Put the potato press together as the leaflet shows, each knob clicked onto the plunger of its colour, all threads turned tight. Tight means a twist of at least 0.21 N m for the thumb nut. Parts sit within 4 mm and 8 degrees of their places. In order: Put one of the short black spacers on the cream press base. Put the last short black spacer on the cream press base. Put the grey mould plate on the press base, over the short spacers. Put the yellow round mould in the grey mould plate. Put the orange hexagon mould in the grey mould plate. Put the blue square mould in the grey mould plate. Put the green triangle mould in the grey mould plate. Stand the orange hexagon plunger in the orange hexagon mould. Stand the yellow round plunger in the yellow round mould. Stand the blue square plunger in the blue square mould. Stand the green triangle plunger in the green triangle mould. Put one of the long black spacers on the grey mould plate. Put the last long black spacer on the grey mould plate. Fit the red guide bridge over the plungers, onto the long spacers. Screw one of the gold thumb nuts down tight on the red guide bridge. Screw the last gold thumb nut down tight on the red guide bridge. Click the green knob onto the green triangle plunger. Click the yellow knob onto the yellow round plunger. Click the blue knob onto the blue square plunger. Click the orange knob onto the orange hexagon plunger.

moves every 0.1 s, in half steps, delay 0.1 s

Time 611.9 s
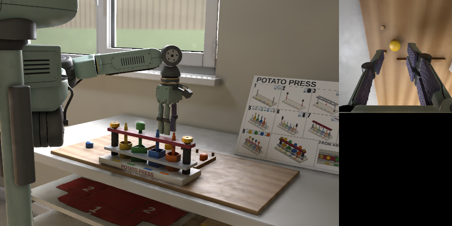C511 R504572554500600500443500418042e417525534

R500504500
hold
hold
R501514499
R502528496
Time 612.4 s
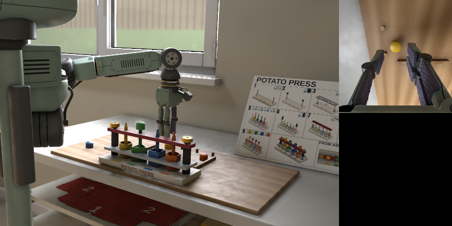C511 R504573554500600500443500418042e416526535

R502540496
R501542499
R500536500
R500526500
R500514500
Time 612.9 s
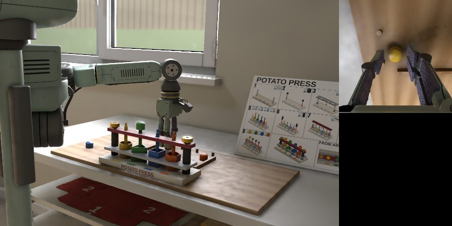C511 R504584554500600500443500418042e416531535

R500504500
hold
R500498500500500500472
hold
R500500500
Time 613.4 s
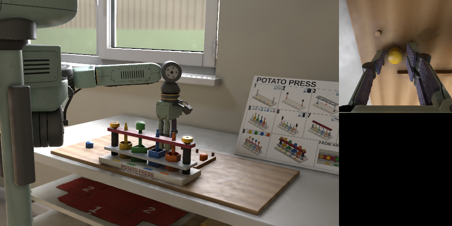C511 R504584554500600500443500418037e416531535

hold
hold
hold
hold
hold
